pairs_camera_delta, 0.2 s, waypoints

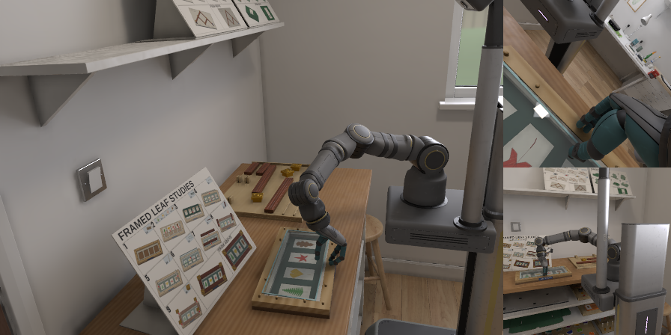R 216 254 1131, -13 90 41, 96 22 -19, 25, tips 9 7 104, 19 43 106, 3 45 105. Base. Camera 702, -7 -93 -36

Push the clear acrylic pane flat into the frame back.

position x=-1 y=-16 z=-6 grip=-1 thumb thumb_x=+0 thumb_y=+0 thumb_z=+0 index index_x=+0 index_y=-1 index_z=+0 middle middle_x=+0 middle_y=+0 middle_z=+0 | base forward=+0 left=+0 turn_left=+0.0
